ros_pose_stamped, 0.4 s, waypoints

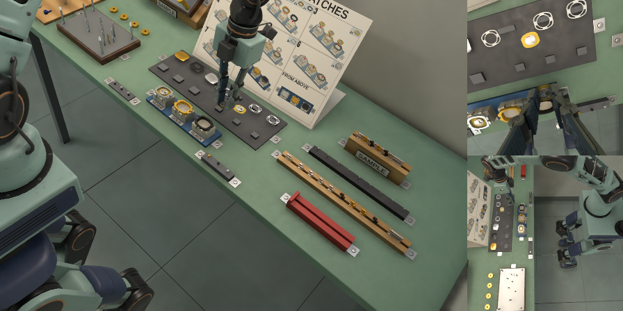R 501 -87 918, -13 0 -99, 2 -100 0, 20. Base. Camera -71 -538 1616, 51 36 -78, 67 -73 11
pose: {position: {x: 0.5015, y: -0.0873, z: 0.9180}, orientation: {x: -0.998, y: -0.008, z: 0.067, w: 0.001}}
gripper: {position: 0.0200}
base: {forward: 0.0000, left: 0.0000, turn_left: 0.000}

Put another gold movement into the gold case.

pose: {position: {x: 0.4549, y: -0.0146, z: 0.9130}, orientation: {x: -1.000, y: -0.008, z: -0.003, w: 0.003}}
gripper: {position: 0.0160}
base: {forward: -0.0002, left: 0.0000, turn_left: 0.000}
